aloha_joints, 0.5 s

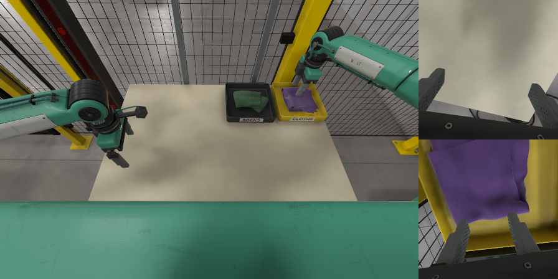R joints 78 46 -86 73 -97 80 -63, 707 -379 910, 5 1 -100, -100 1 -5, 50. L joints 71 65 -82 136 78 -90 -13, 394 263 945, -1 1 -100, -99 -11 1, 110. Torso joints 664. Base. Head 0 58. Camera 123 0 1439, 52 0 -85, 0 -100 0
[1.236, 1.132, -1.430, 2.367, 1.358, -1.564, -0.233, 1.00, 1.368, 0.809, -1.505, 1.268, -1.698, 1.399, -1.096, 0.46, 0.664, 0.000, 0.000, 0.000, 0.001, 1.021]

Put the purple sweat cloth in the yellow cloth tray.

[1.236, 1.131, -1.430, 2.366, 1.358, -1.564, -0.234, 1.00, 1.368, 0.852, -1.506, 1.403, -1.680, 1.449, -1.006, 0.46, 0.664, 0.000, 0.000, 0.000, 0.000, 1.021]
